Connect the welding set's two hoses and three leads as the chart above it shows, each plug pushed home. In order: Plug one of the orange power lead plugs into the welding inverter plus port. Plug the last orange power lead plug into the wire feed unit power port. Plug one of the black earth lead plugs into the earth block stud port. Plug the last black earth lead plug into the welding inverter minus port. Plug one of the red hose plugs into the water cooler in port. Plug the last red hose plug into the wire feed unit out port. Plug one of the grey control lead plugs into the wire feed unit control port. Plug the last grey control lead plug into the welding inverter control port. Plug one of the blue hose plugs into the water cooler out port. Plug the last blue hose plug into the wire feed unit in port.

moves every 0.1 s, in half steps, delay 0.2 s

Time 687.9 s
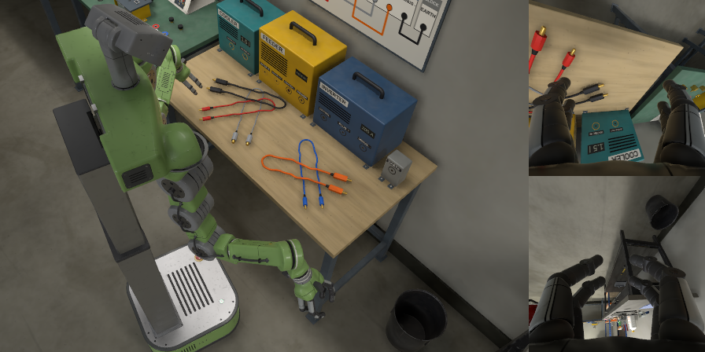C554 R556839374544587479555492583037t518473647i518526646m482526646r482474646e467821417 L423839618505588547418477552126t518574647i518426647m482426647r482574647e412796514

hold
B502502501
B506507504
R500500500 B513515508
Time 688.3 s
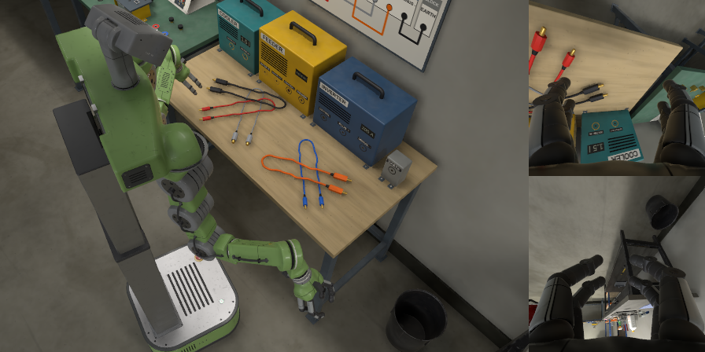C554 R555839374544587479555492583037t518473647i518526646m482526646r482474646e467821417 L423839618505588547417477552126t518574647i518426647m482426647r482574647e412796514

B521524513
B528532517
B534539520
B539545523
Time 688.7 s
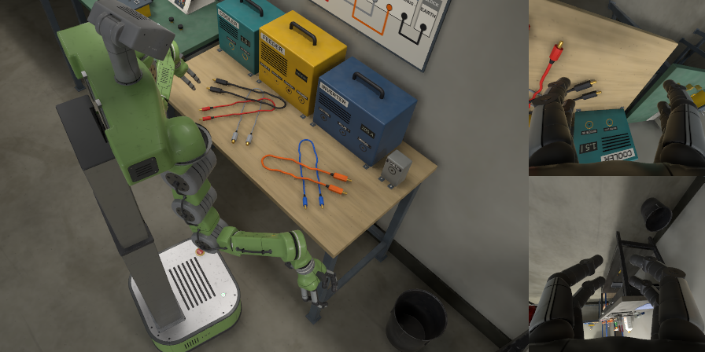C554 R559839386545587481553492585037t518473647i518526646m482526646r482474646e469821425 L420838626504588547416477549126t518574647i518426647m482426647r482574647e412796521

B542549526
B544552527
B546553528
B546553528
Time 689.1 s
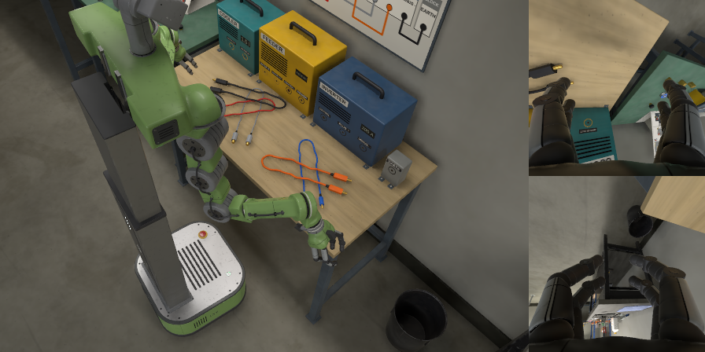C554 R569839422546587483547492588037t518473647i518526646m482526646r482474646e475821452 L413839652500588547413477544126t518574647i518426647m482426647r482574647e412796543

B545552528
B543550526
B540546524
B535541521
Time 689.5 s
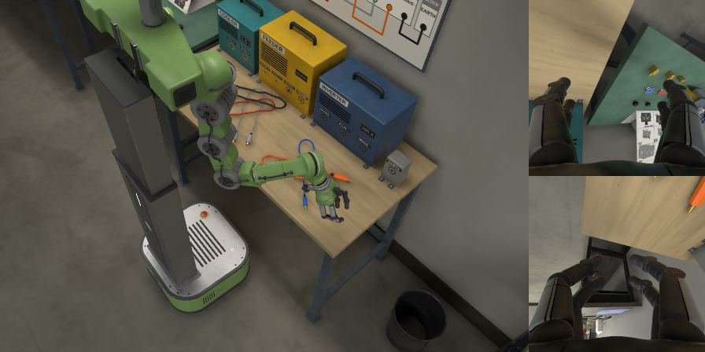C554 R576839462547587487540492591037t518473647i518526646m482526646r482474646e481821485 L403839679496588547410477536126t518574647i518426647m482426647r482574647e410796571

B529534518
B523527515
B516518510
B509510505
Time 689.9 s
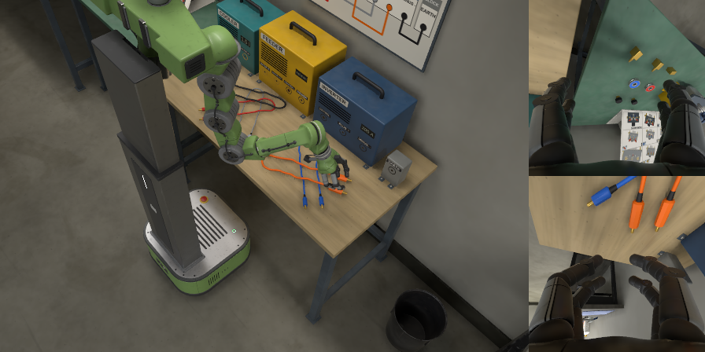C554 R579839493548587489534493594037t518473647i518526646m482526646r482474646e483821511 L394840700494589546408477531126t518574647i518426647m482426647r482574647e407796592

hold
hold
hold
hold
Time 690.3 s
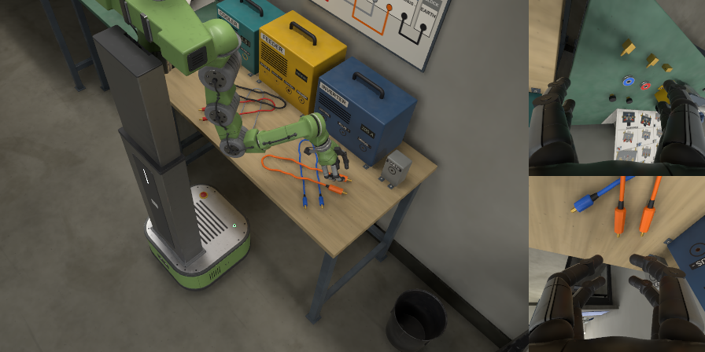C554 R580839499548587490533492594037t518473647i518526646m482526646r482474646e483821519 L391839703493588546407477530126t518574647i518426647m482426647r482574647e406796599

hold
hold
hold
hold
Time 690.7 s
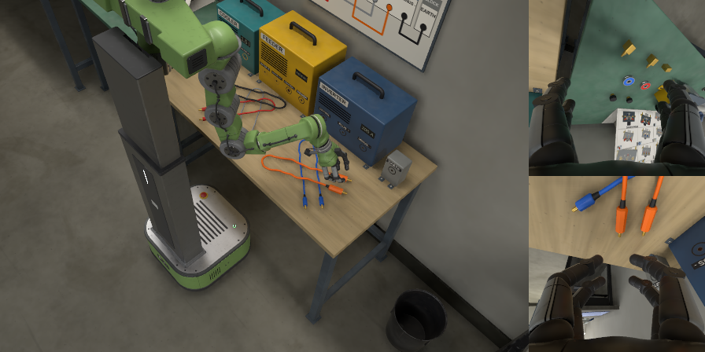C554 R580839499548587490533492594037t518473647i518526646m482526646r482474646e483821519 L392839703493588546407477530126t518574647i518426647m482426647r482574647e406796599

hold
E498500
E481501
E454503
